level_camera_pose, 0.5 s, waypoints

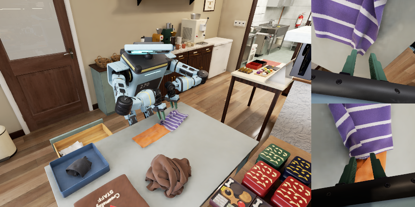R 53 784 1086, 27 94 -18, 77 -33 -55, 31. L 167 800 1275, 24 97 3, -80 18 57, 28. Base. Camera 1649, 0 51 86, 100 0 0
R513696521527594482577467445031 L542700569524597503420518557028 B500500500

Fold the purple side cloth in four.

R511687519513599491577484438031 L544692568514599508416508553033
